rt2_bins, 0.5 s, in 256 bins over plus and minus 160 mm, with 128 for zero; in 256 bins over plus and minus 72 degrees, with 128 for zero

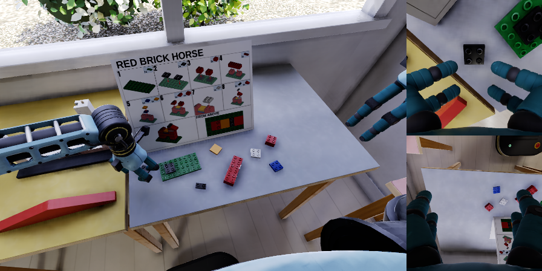R 259 -441 282, 0 0 -100, 0 100 0, 112, tips 19 -66 131, 19 66 131, -19 66 131, -19 -66 131. L 436 86 30, 0 0 -100, -68 -73 0, 38, tips 19 27 111, 19 -27 112, -19 -27 111, -19 26 111. Base. Head -17 53. Camera 123 -23 569, 57 -18 -80, -29 -96 0

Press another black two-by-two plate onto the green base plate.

0 128 128 128 128 128 128 0 128 128 128 128 128 128 128 128 128 128 128 128 127 128 107 128 129 129 168 128 128 128 128 128 128 128 128 128 128 128 128 128 128 128 128 128
